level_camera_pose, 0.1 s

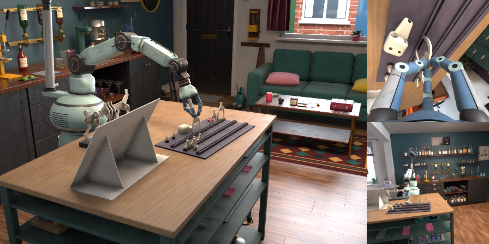R 56 566 1795, 32 92 -21, 76 -39 -52, 9, tips 0 -10 146, 13 6 146, -12 6 147. Base. Camera 683, 0 32 95, 100 0 0
R514641699532592479576461448009t500500500i500500500m500500500 B500500500

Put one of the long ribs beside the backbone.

R514641699532592479576461448000t500500501i492500496m508499496
